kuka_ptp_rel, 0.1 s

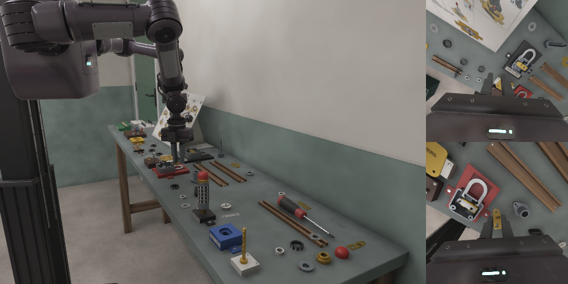R joints 97 -9 -126 88 -55 7 -56, 393 63 71, 1 -4 -100, 89 -46 3, 18. L joints 99 80 -108 117 -80 -3 -3, 381 362 171, 0 0 -100, 77 -64 0, 18. Torso joints 850. Base. Camera 409 -974 411, 10 96 -26, 99 -11 -1

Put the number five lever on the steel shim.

R: PTP_REL {A1 -1.03, A2 -1.21, A3 1.44, A4 -0.35, A5 -1.65, A6 -1.03, A7 -7.92}
R: GRIP(12.6)
L: PTP_REL {A1 0.03, A2 0.02, A3 0.03, A4 0.03, A5 -0.06, A6 0.03, A7 0.01}
